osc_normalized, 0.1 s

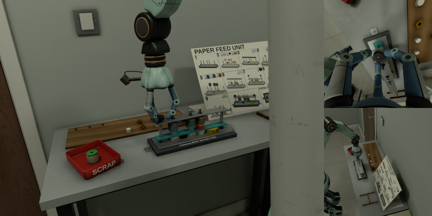R 403 167 108, 0 0 -100, 64 -77 0, 34, tips 0 -25 146, 22 13 146, -21 12 146. Base. Camera -199 371 357, 89 -31 -34, -36 -93 -7

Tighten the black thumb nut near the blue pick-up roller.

[0.000, 0.000, 0.000, 0.003, 0.003, 0.349, 0.52, 0.000, 0.000, 0.000, 0.000, 0.000, 0.000, 0.000, 0.000, 0.000, 0.000, 0.000, 0.000]
